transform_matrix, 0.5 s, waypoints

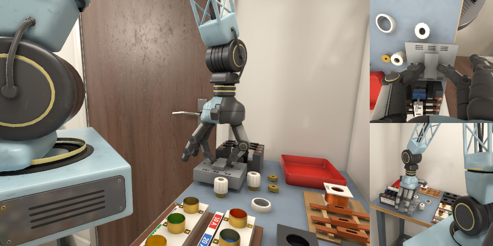R 474 15 68, -1 1 -100, -52 85 1, 27, tips 0 -27 175, 30 99 175, 0 23 178, -30 95 176. Camera 88 -397 264, 53 83 -17, 84 -54 0
matrix: -0.853 -0.522 -0.008 0.474 -0.522 0.853 0.007 0.015 0.003 0.010 -1.000 0.068; gripper: 0.027; thumb: 0.000 -0.027 0.175; index: 0.030 0.099 0.175; middle: 0.000 0.023 0.178; ring: -0.030 0.095 0.176

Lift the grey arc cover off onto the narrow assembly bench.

matrix: -0.854 -0.521 -0.005 0.474 -0.521 0.854 0.008 0.016 0.000 0.009 -1.000 0.056; gripper: 0.013; thumb: 0.000 -0.004 0.166; index: 0.030 0.098 0.175; middle: 0.000 -0.011 0.161; ring: -0.030 0.095 0.177
